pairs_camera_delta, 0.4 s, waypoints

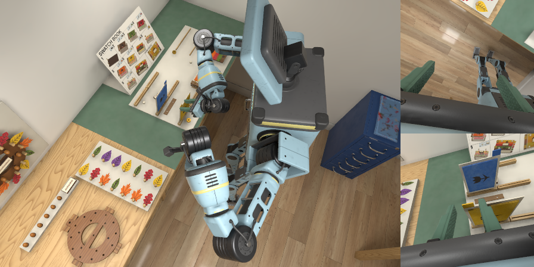R -77 -140 1314, -79 -8 61, 42 -80 44, 40. L -23 112 942, -6 45 89, 16 -88 45, 110. Base. Camera 2120, 6 -45 -89

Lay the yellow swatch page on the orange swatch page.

R: position x=-11 y=-1 z=+10 rotation rx=+0.4 ry=-0.3 rz=+0.2 | L: position x=+0 y=+0 z=+1 rotation rx=+0.0 ry=+0.1 rz=+0.0 | base forward=+0 left=+0 turn_left=+0.0
